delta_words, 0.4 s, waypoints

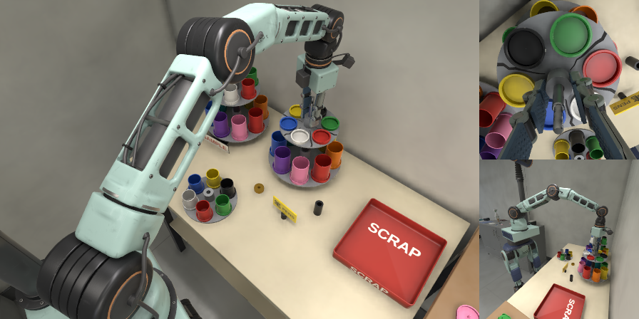R 160 683 697, 0 100 0, 45 0 -89, 31. Base. Camera 905, -5 78 62, 100 6 0

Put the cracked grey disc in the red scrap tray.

R right 4 up 134 near 6 tipaway 0 close 13 B500500500
